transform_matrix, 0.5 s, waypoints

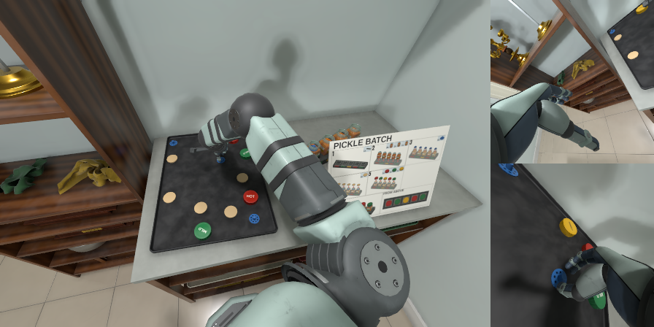R 632 -323 33, -1 0 -100, 74 -68 -1, 27, tips 13 20 104, 20 59 105, 5 60 105, -8 34 55. L 380 229 321, 0 0 -100, -100 0 0, 81, tips 13 10 103, 18 -89 104, 3 -89 105, -11 -90 102. Base. Head -39 49. Camera 116 -49 639, 51 -41 -75, -63 -78 0
right matrix: 0.677 0.736 -0.010 0.632 0.736 -0.677 0.001 -0.323 -0.006 -0.008 -1.000 0.033; gripper: 0.027; thumb: 0.013 0.020 0.104; index: 0.020 0.059 0.105; middle: 0.005 0.060 0.105; ring: -0.008 0.034 0.055
left matrix: -0.002 -1.000 0.000 0.380 -1.000 0.002 -0.001 0.229 0.001 0.000 -1.000 0.321; gripper: 0.081; thumb: 0.013 0.010 0.103; index: 0.018 -0.089 0.104; middle: 0.003 -0.089 0.105; ring: -0.011 -0.090 0.102
base: 0.000 0.000 0.000
head: -0.676 0.849

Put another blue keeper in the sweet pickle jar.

right matrix: 0.677 0.736 -0.008 0.632 0.736 -0.677 0.001 -0.324 -0.005 -0.006 -1.000 0.025; thumb: 0.013 0.019 0.104
left matrix: -0.002 -1.000 0.001 0.380 -1.000 0.002 -0.001 0.229 0.001 -0.001 -1.000 0.321
head: -0.674 0.849
